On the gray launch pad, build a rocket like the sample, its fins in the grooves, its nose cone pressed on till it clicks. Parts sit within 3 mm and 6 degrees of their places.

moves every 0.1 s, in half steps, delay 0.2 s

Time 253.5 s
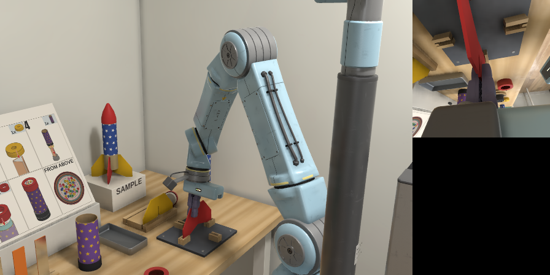C518 R491649536489598483582500443001e522534501

R500512502495498503500
R501514502495500503500
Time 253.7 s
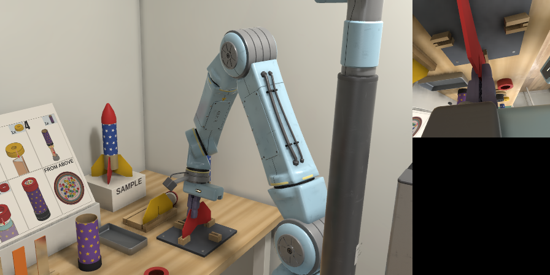C518 R491649536488598482583500443001e522535502

hold
R500504500
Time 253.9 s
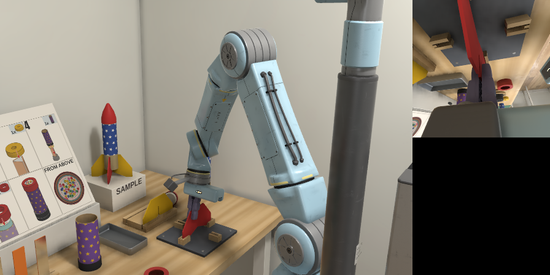C518 R491651536487597480583499444001e522535504

hold
hold
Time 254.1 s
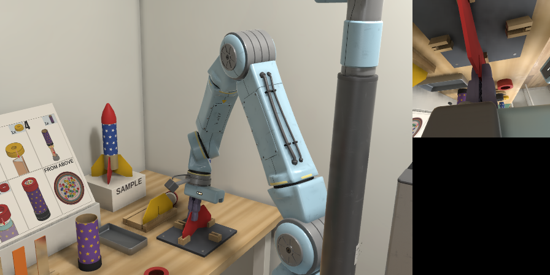C518 R491651536486597479583500444001e522536504

R500504500500500500516
hold
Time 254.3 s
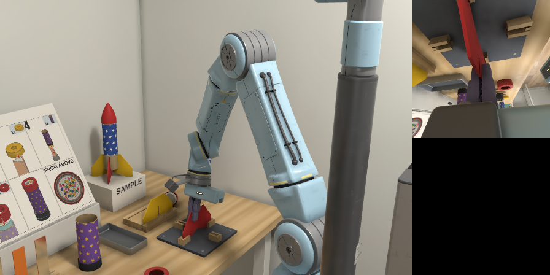C518 R491651536486597479583500444001e522536504

hold
hold
